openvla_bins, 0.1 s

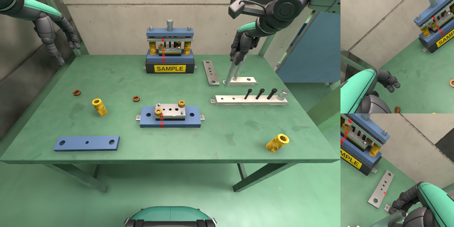R 227 -187 489, 0 61 79, 2 -79 61, 9, tips 15 34 124, 24 58 126, 6 58 126, -10 43 56, -22 42 51. L -286 -172 396, 0 63 78, 0 78 -63, 71, tips 15 -4 124, 24 -89 125, 6 -89 125, -10 -40 66, -21 -39 59. Base. Head 0 44. Camera 464, 0 -62 -79

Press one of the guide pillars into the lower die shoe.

111 136 119 128 128 128 0 128 128 128 128 128 128 128 128 128 128 128 128 128 128 128 128 128 128 128 128 128 187 128 128 128 128 128 128 128 128 128 128 128 128 128 128 128 128 128 128 128 128
